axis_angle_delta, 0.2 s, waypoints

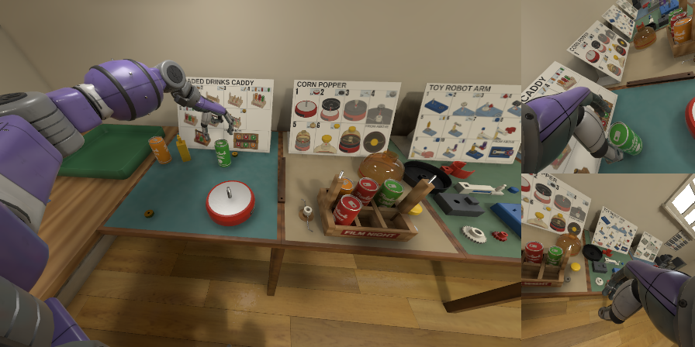R 448 -319 266, 0 0 -100, 98 -17 0, 22, tips 15 28 125, 23 65 125, 6 65 125, -10 40 66. L 583 440 150, -1 0 -100, -88 48 1, 70, tips 15 -4 125, 24 -89 125, 6 -90 126, -10 -40 66. Base. Head 29 44. Camera 174 40 481, 63 35 -69, 49 -87 0

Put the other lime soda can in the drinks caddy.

right position: 0.0 0.0 0.0; thumb: 0.0 0.0 0.0; index: 0.0 0.1 0.1; middle: 0.0 0.0 0.0; ring: 0.0 0.0 0.0
left position: 0.0 -0.1 -0.1; rotation: 0.73 -0.67 0.12 0.2; gripper: 7.1; thumb: 0.0 0.0 0.0; index: 0.0 0.0 0.0; middle: 0.0 0.0 0.0; ring: 0.0 0.0 0.0
base: 0.0 0.0 0.0
